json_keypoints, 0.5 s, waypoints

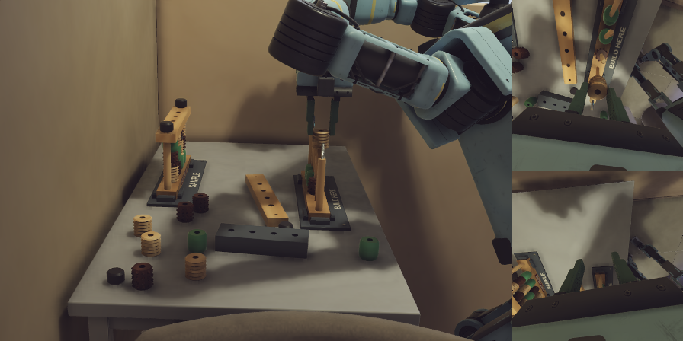R 606 -20 221, 0 1 -100, -65 -76 -1, 50. L 355 273 188, 0 0 -100, -75 -66 0, 34. Base. Camera -374 1301 504, 63 -71 -31, -74 -67 3
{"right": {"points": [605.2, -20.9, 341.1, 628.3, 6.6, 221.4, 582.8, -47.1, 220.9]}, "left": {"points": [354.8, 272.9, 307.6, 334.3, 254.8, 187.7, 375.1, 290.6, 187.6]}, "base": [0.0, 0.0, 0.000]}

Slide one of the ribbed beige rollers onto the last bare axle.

{"right": {"points": [605.2, -21.0, 341.1, 628.3, 6.6, 221.4, 582.8, -47.1, 220.9]}, "left": {"points": [354.4, 272.9, 238.5, 338.4, 258.7, 118.5, 370.4, 286.7, 118.5]}, "base": [0.0, -0.3, 0.000]}
